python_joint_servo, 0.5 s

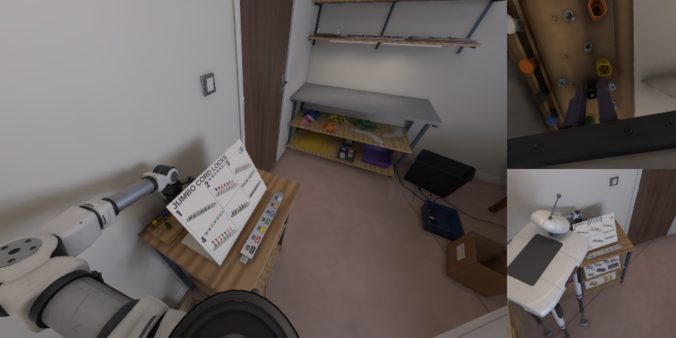R joints -63 94 108 93 87 72 10, 749 169 40, 0 0 -100, -63 -77 0, 16. Torso joints 679. Base. Camera 251 -21 678, 72 -19 -66, -25 -97 0
arm.servo_j([-1.095, 1.646, 1.890, 1.628, 1.512, 1.255, 0.174])
arm.gripper.move(0.016)
torso.move(0.679)
base.move(0.000, 0.000, 0.000)

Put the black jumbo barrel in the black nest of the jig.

arm.servo_j([-1.132, 1.762, 1.779, 1.679, 1.403, 1.351, 0.211])
arm.gripper.move(0.000)
